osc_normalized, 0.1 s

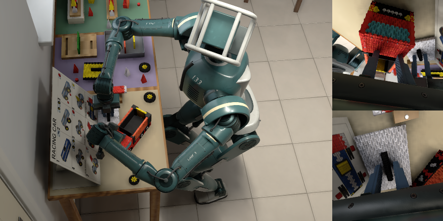R 465 -56 36, 0 -1 -100, -99 10 0, 24. L 438 91 104, -40 -40 -82, 71 -70 0, 34. Base. Camera 482 970 1673, -14 -51 -85, -98 22 3

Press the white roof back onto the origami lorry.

[0.001, -0.002, -0.003, 0.000, 0.000, 0.000, 0.82, 0.000, 0.000, 0.000, 0.000, 0.000, 0.000, 0.38, 0.000, 0.000, 0.000]
